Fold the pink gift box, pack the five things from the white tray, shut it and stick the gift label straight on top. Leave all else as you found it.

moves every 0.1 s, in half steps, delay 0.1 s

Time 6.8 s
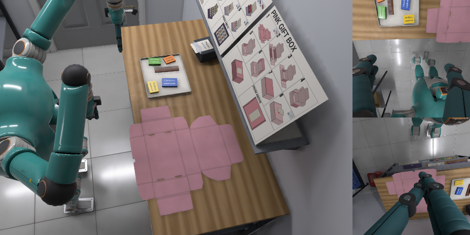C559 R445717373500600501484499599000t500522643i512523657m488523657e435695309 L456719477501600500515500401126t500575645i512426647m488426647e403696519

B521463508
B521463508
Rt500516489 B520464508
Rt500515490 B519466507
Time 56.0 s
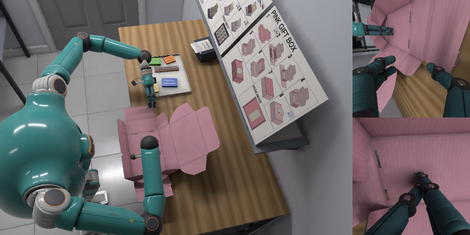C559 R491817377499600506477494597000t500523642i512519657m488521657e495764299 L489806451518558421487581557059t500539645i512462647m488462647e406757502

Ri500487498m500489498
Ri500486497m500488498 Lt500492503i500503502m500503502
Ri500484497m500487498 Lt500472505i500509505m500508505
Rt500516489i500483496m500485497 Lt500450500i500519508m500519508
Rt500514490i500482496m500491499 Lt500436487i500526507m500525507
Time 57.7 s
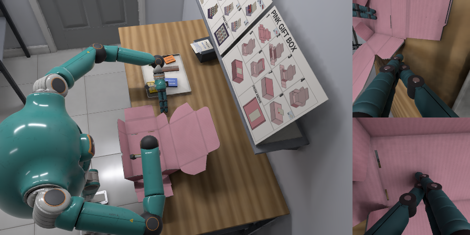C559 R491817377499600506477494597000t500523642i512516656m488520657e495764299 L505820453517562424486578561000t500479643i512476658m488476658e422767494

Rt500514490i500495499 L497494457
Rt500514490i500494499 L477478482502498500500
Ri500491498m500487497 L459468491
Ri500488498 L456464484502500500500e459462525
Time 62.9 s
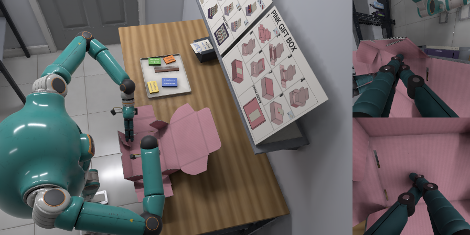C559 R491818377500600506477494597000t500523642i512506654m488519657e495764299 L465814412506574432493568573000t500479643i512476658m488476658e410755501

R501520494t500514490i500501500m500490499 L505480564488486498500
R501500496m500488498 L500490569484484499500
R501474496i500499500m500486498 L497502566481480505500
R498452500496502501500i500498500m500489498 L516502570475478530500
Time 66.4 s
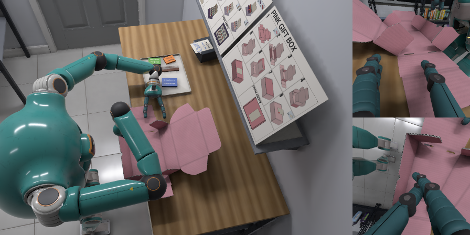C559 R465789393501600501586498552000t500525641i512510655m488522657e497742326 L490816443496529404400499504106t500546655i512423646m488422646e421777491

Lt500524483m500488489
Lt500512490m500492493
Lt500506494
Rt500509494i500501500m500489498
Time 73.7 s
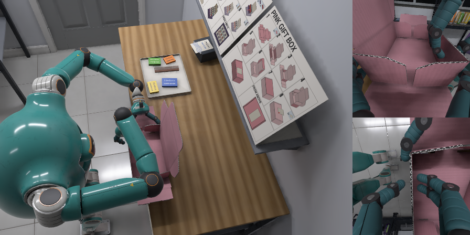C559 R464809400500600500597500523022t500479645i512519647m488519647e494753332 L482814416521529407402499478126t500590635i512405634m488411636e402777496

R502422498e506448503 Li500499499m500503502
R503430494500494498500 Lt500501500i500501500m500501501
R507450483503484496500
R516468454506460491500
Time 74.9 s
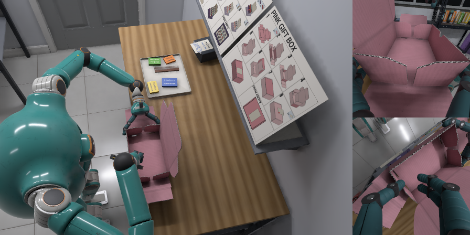C559 R479786360508593537522462590023t500479645i512519647m488519647e490742271 L482814416521529407402499478126t500593633i512406633m488410636e402777497

R537482425525452498500 Lt500499501i500503502m500501501
R539482426526456500500e403484414 Lt500498502
R539480428528456503500e421510438 Lt500498501
R530484444522466502500e453522466 Lt500499501i500502501
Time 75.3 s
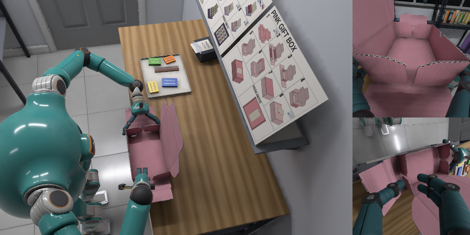C559 R487782344493583555491444583023t500479645i512519647m488519647e467738243 L482814416521529407402499478126t500593633i512406634m488410636e402777497

R515494474510482502500e486514489
R503500494502494500500 Li500501500
hold
Li500499500
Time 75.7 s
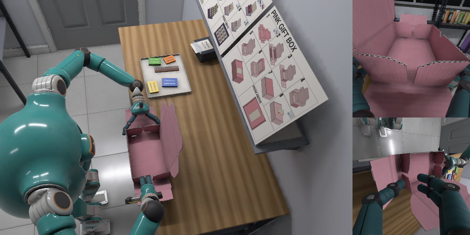C559 R490780338486579560482438576023t500479645i512519647m488519647e461741239 L482814416521529407402499478126t500594633i512406634m488410636e402777497

Li500499500
R501504492
R517518450494502499500t500504499i500497499m500497499 Lm500501500
R534532406490504498500t500502500i500498500m500498500 Lt500499500
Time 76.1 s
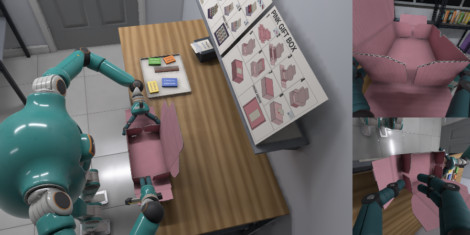C559 R491781336486579560482439577023t500479645i512519647m488519647e460740238 L482814416521529407402499478126t500594633i512405633m488410636e402777497

R537544401492502499500t500503499i500497499m500498499
R532554418494502499500t500499500i500501500m500501500
R526564444494502499500t500499500i500501500m500500501 Lm500500501
R518570467494502499500t500499501i500501501 Lt500499501i500502501
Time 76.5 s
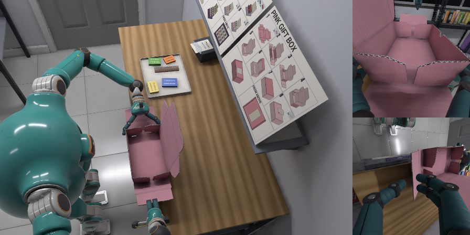C559 R498792317488582556484443581019t500481645i512517646m488518646e451734234 L482814416521529407402499478126t500593633i512405633m488410635e402777497

R512576492 Lt500498502i500503502m500501501
R506576511 Lt500499501i500502501m500503501
R500548526e517538507 Lm500502501
R494514535
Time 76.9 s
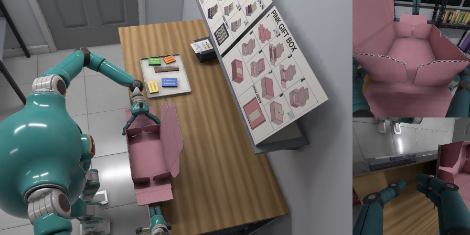C559 R500808316488583554484445582020t500481646i512518647m488518647e453743234 L482814416521529407402499478126t500594633i512406634m488410636e402777497

R492496537498500498500
R492492533 Li500501500
R494478534494500499500 Li500500501
R492464537492500499500 Li500500501
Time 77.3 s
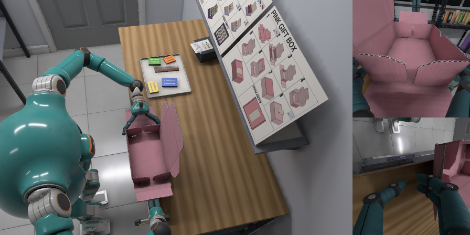C559 R499807324489584553483446582020t500481646i512518647m488518647e456747236 L482814416521529407402499478126t500594633i512406634m488410636e402777496

R489452553494500499500
R486446569
R485458575510500502500 Li500501500
R486474569518500503500
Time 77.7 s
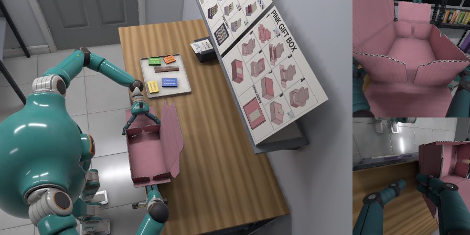C559 R496796337489586551483448584020t500481646i512518647m488518647e464749241 L482814416521529407402499478126t500594633i512405634m488410636e402777496

R491486543514500502500
hold
hold
Ri500501500
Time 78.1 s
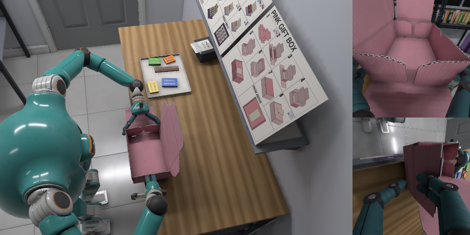C559 R495794344488581557484442580020t500481646i512518647m488518647e468752244 L482814416521529407402499478126t500594633i512405633m488410636e402777496

R499502504502500500500
R494504525513500504500
R486508546523500506500i500501500
R488512549524500504500e503534509
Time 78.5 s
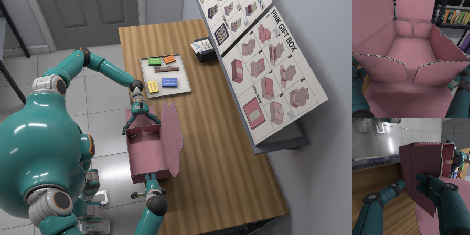C559 R494794348487577563485436575020t500481646i512518647m488518647e468754244 L482814416521529407402499478126t500594633i512405633m488410636e402777496

R491516541518500503500
R493520531510500502500m500501500
R494522523i500501500
R496514513m500502500
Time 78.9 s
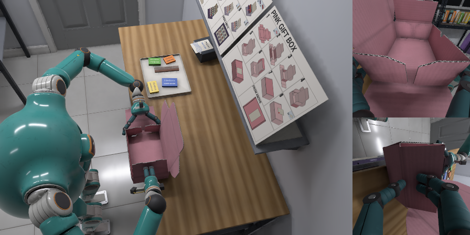C559 R492798356485569571486428568019t500481646i512518646m488517647e469761247 L482814416521529407402499478126t500594633i512405633m488410636e402777497

hold
hold
hold
R500514502
R499526504
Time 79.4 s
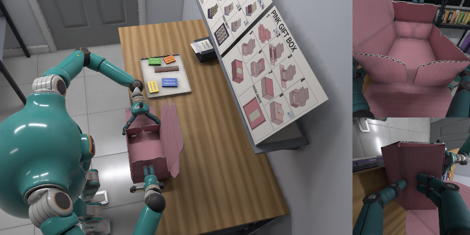C559 R491799357485569571486428568020t500481646i512518646m488518646e469763248 L482814416521529407402499478126t500594633i512405633m488410636e402777497

R499530504
R498528502i500499500
R498528500m500497500
R498528502492500499500
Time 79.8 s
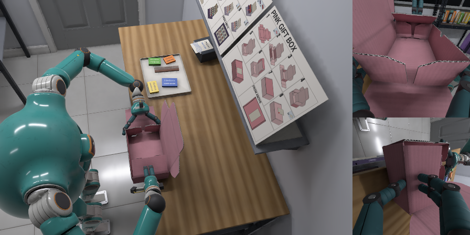C559 R491803358485569571486427567023t500481646i512521647m488521647e469766248 L482814416521529407402499478126t500594633i512405633m488409636e402777497

R499518506476500496500i500495499m500495499
R498508510463498494500i500494499m500494499
R498504512453500492500i500494499m500494498
R498506512447500489500i500495499m500495499
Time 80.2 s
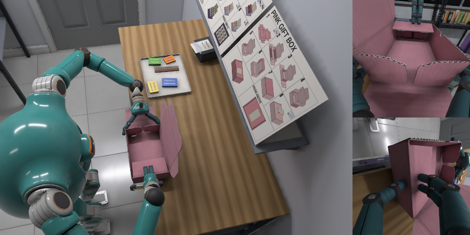C559 R491806359487579560484439577022t500480646i512520647m488520647e474764253 L482814416521529407402499478126t500594633i512405633m488409636e402777497

R498512510443500488500t500502499m500496499
R498518510443500488500
R501524506451502490500
R501528504463502492500
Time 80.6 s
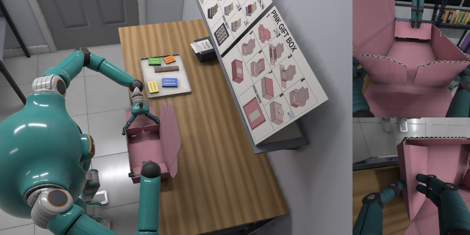C559 R491808361494597525480474595020t500480646i512517646m488517646e488760272 L482814416521529407402499478126t500594633i512405633m488410636e402777497

R500536502475500494500t500503499i500498500
R500538500484500497500t500504499m500498500
R500526498490500498500i500499500
R500510498i500499500m500499500
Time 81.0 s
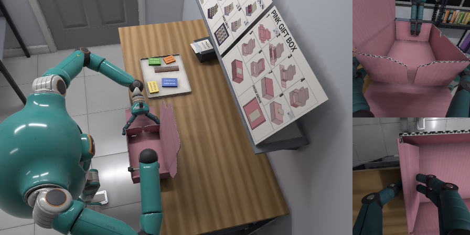C559 R491814361498600505479495598020t500479645i512517646m488517646e493761283 L482814416521529407402499478126t500594633i512405633m488410636e402777497

Rt500505499 L500500500
hold
Ri500496499m500496499
Rt500512496i500490497m500490497
R500504498498500500500t500520491i500484494m500484494
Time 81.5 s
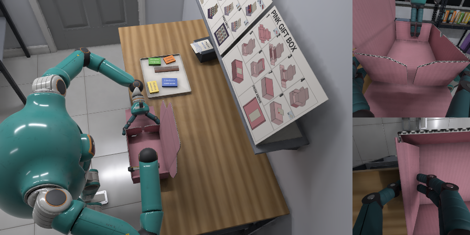C559 R491815361499600504479496598021t500480645i512518646m488518646e493761284 L482814416521529407402499478126t500594633i512405633m488410636e402777497

R501504496496500499500t500523489i500482493m500482493
hold
Rt500522490
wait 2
R503502494506502501500
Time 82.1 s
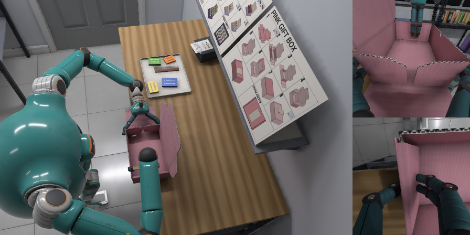C559 R491815361499600503479497598017t500481645i512516646m488516646e493761284 L482814416521529407402499478126t500594633i512405633m488410636e402777497

R504502490516502503500
R502502488524500504500
R502502488525500506500
R502502490529500507500
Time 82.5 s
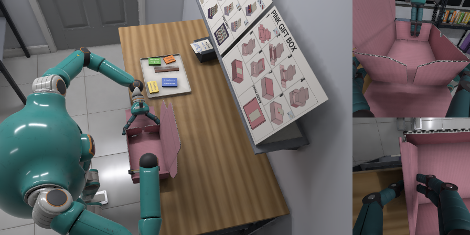C559 R491815360497599514480486597016t500483644i512516646m488516646e490762277 L482814416521529407402499478126t500593633i512405633m488410636e402777497

R502500490529500507500t500518492i500482492m500482492
R501500494510500502500
R502500500487500496500t500514494m500483493
R501502504473500493500
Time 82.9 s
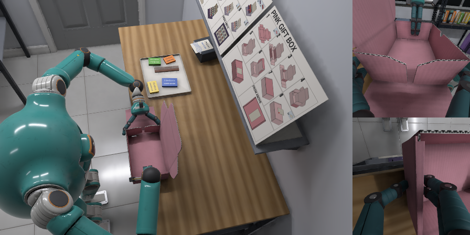C559 R491815358494595529481470593008t500487642i512513645m488513645e485764267 L482814416521529407402499478126t500593633i512405633m488410636e402777497

R501506506466500494500t500513494i500487495
R499508504468500495500
R500508502477500494500
R500508500486500498500
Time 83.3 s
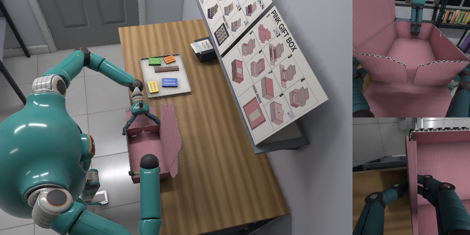C559 R491816359498600507479492598004t500488642i512509644m488509644e491762280 L482814416521529407402500478126t500593633i512405633m488410636e402777497

R500508500
hold
R500508498500500500500
Rt500511495i500491497m500492497
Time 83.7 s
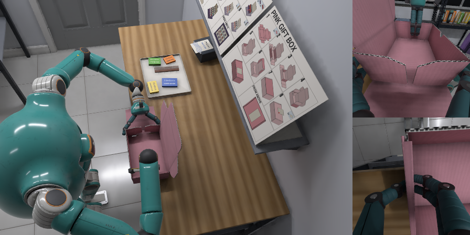C559 R491816359500600502479498598004t500488642i512509644m488509644e493761283 L482814416521529407402500478126t500593633i512405633m488410636e402777497

Rt500504499i500497499m500497499 Lm500501500
Rt500499500i500501500m500501500 Lt500501499i500499499m500499499
Rt500498500i500502500m500502500 Lt500503498i500497498m500498498
Rt500497500i500503500m500503500 Lt500504496i500495497m500496497
Rt500497500i500503500m500503500 Lt500505495i500493496m500494496
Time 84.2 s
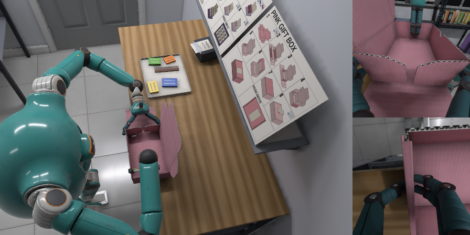C559 R491816359500600502479498598007t500486643i512511644m488511644e493762283 L482814416521529407402499478126t500594633i512405633m488409635e402778497

Lt500506494m500490494
Ri500504500m500503500
Rt500497501i500505501m500505501
Rt500496502i500506502m500506502 Lm500497498
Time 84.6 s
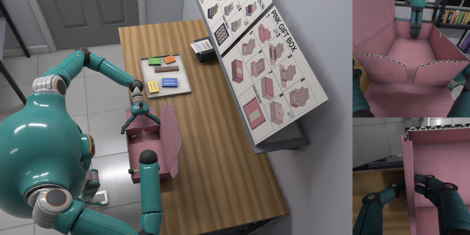C559 R491817359500600502479498598013t500484643i512514644m488514644e492762283 L482814416521529407402499478126t500600627i512398629m488401631e402777497

Rt500495502i500505502m500505502 L499500504
R500498500m500504502 L494498521
R500496500502500500500i500502501 L491498543
R500494498 L489498553
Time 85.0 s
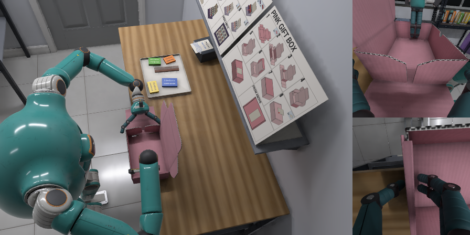C559 R491817359499600502479498598023t500479645i512520646m488520646e492762283 L481814418521529407402499478126t500601626i512398629m488398629e401777497

R498488498506500501500 L489498553502502500500
R498470498514500502500 L489498551e481494503
R499454496519502505500 L489496551e480504501
R499448494529506507500e480478442 L489498551e480506499
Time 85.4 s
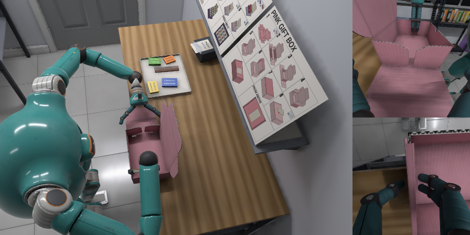C559 R491813359499600507479493598025t500479645i512521647m488521647e491760279 L479813429520530407402499479126t500601626i512398629m488398629e397774499

R497454491539510507500 L490498547e486500502
R501468482556518508500 L493496527500502500500e494496501
R503488472565526509500 L496502510
R505500472550520505500
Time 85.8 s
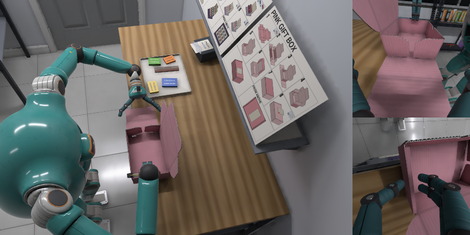C559 R491803357495593537489462592025t500478645i512521647m488521647e483758261 L477812439520530407402499479126t500601626i512398629m488398629e393774499

R503510482524510500500
R503516494
R502518498502500500500
R500518498
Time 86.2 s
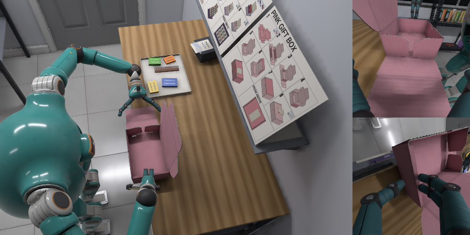C559 R492804354499581558498442581025t500478645i512521647m488521647e470759248 L477813439519530407402499479126t500601626i512398629m488398629e393775499

R501520496
R501520496
R501522496 L502500500
R501522496m500496500
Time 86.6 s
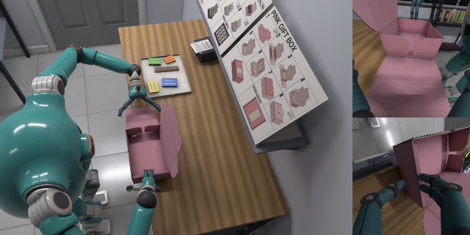C559 R492806353499580560497440580029t500478645i512524647m488525647e469760247 L477813439519530407402499479126t500601626i512398629m488398629e394775499

Ri500495500m500494500
Ri500493499m500493499
Ri500492499m500491499
Ri500491499m500490499
Ri500491499m500490499
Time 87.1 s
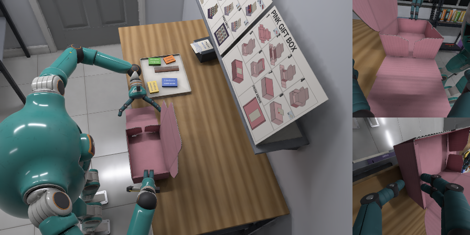C559 R492806353499579561497439579030t500478645i512526647m488526647e468760246 L477813439519530407402499479126t500601626i512398629m488398629e394775499

Ri500490499m500489499
Ri500490499m500488498 L504500501
Ri500489499m500488498
Ri500489498m500488497
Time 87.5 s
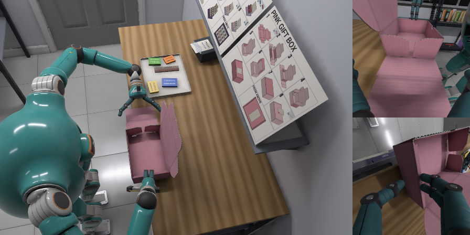C559 R492806353499579561497439579029t500478645i512524647m488525647e468760246 L477813439519530407402499479126t500601626i512398629m488398629e394775499

Rm500487497
Ri500489498
R498516498493498503500t500495501i500494499m500492498
R498478514491484503500t500487501i500504500m500501499
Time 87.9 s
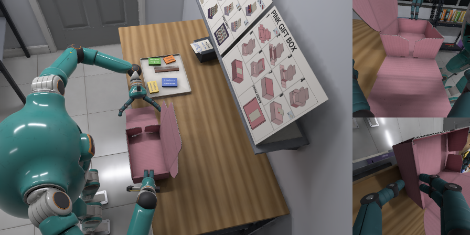C559 R492806354499579561497439579027t500478645i512522647m488523647e469760247 L477813439519530407402499479126t500601626i512398629m488398629e394775499

R496438536487468502500t500484500i500511499m500508499
R491438565484472497500t500487500i500515500m500514500
R484476582474486496500i500513500m500514501
R484514580457496493500
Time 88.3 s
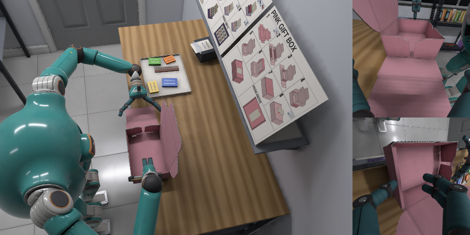C559 R490797363489585552483447583051t500463646i512532646m488530646e479759257 L477812439519530407402499479126t500601626i512398629m488398629e394775499

R486536571443498488500
R489556551438500485500
R492576535441500488500m500501500
R494594521465500494500t500498502m500501500
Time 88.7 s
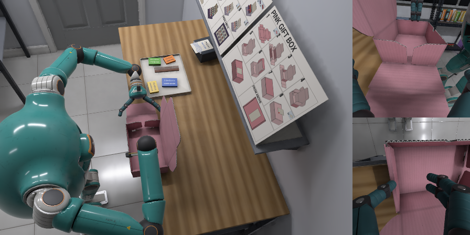C559 R488801375499599510479490597059t500461644i512537646m488537647e496755291 L477812439519530407402499479126t500601626i512398629m488398629e394775498

R504502501500500500500t500501503
Rt500506504
R506492489519500505500t500509504
Rt500512504
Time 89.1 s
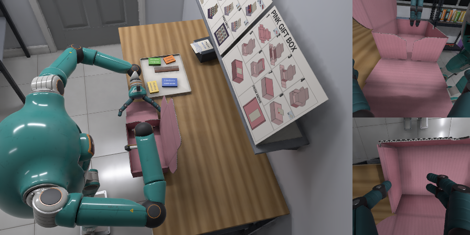C559 R487803377502600495479505598067t500453644i512537646m488537647e498752306 L477813439519530407402499479126t500601626i512398629m488398629e394775498

hold
R498504502512500502500t500503499
R496498513515502505500
R492492523519504507500
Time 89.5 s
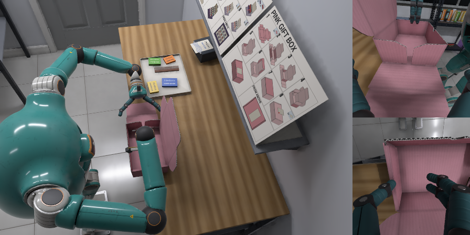C559 R488801377501600503479497598059t500461647i512537646m488537647e498752301 L477812439519530407402499479126t500601626i512398629m488398629e394775499

R493500531511504506500
R492516533500502502500
R493536527494500499500t500499500
R495552517494500499500
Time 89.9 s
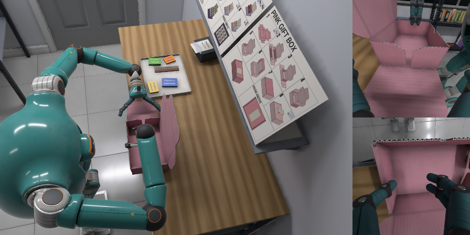C559 R486803383498600508481492598057t500463646i512537646m488537647e498754304 L477812439519530407402499479126t500601626i512398629m488398629e394775499

R496560510496500499500
R499558504t500499500
R500544498
R501526492
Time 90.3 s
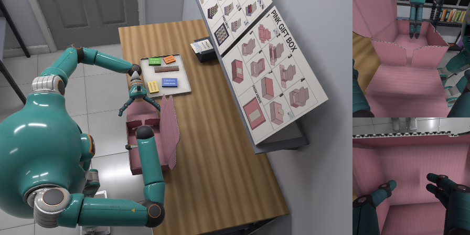C559 R486815385499600505481495598058t500462646i512537646m488537647e497760308 L477812439519530407402499479126t500601626i512398629m488398629e394775499

R503514480
R505510470
R505508468
R504506474
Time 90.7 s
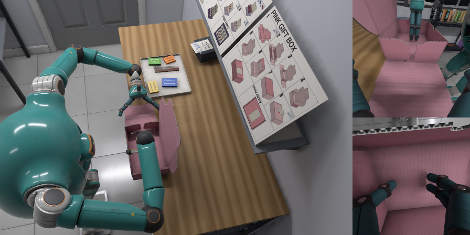C559 R487818381499600505481495598058t500462646i512537646m488537647e496762304 L477812439519530407402499479126t500601626i512398629m488398629e394775499

R503510484t500499499
R501516496
R500522502
R499528504
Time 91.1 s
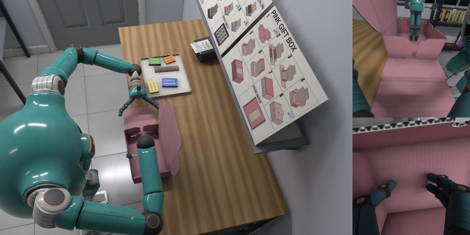C559 R487819378499600505481495598059t500461645i512537646m488537647e495763300 L477812439519530407402499479126t500601626i512398629m488398629e394775499

R500528502t500500501
Rt500501502
R500526500
Rt500502503
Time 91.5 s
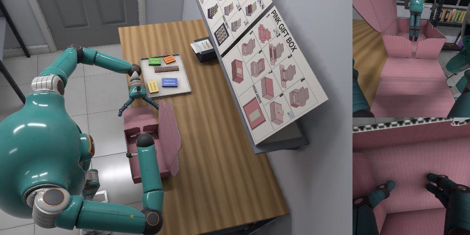C559 R487820378500600503481497598060t500460644i512537646m488537647e495763302 L477813439519530407402499479126t500601626i512398629m488398629e394775498

L502494500502502498500t500496504i500505503m500505503
L501476504510506492500t500488510i500513508m500513508
L501458506515510484500t500488510m500513508
Rt500503502 L496452510518512479500t500488509i500512507m500512508
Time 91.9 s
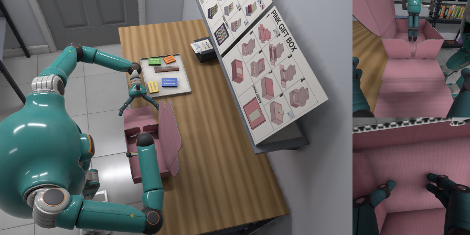C559 R487820378500600502481498598060t500460645i512537646m488537647e496763302 L476809439518534408402505482126t500595632i512406634m488406634e394773499

L494460511521514475500t500490508i500510507m500511508
Rt500503502 L492468513521514473500t500490507i500513508m500512508
L489472514519514473500t500490506i500511507m500513507
L487478516517516471500t500488505i500512506m500514505
